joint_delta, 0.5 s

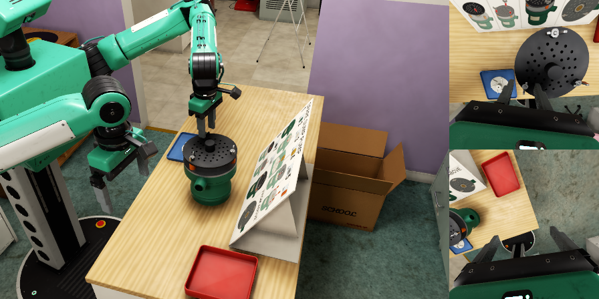R joints 120 40 -96 92 -67 102 -127, 585 -218 319, 1 0 -100, 0 -100 0, 110. L joints 120 40 -109 105 111 -86 57, 554 180 204, 0 1 -100, -6 -100 -1, 44. Torso joints 603. Base. Camera 1014 -631 873, -34 70 -63, 90 45 1

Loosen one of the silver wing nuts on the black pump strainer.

R500500500501500500501500 L500545497499488483460500 B500500500
